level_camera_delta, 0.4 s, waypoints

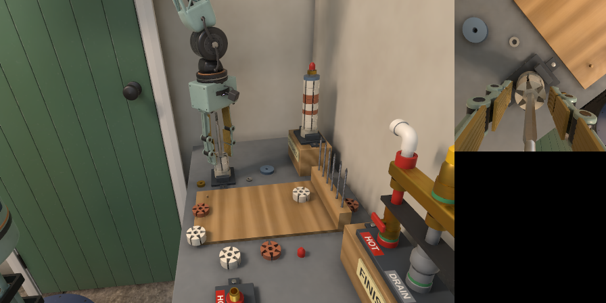R -60 438 833, 0 100 0, -71 0 -70, 61. Base. Camera 534, -4 46 89, 100 9 0

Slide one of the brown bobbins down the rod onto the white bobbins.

R501490498500500500504 B500500500
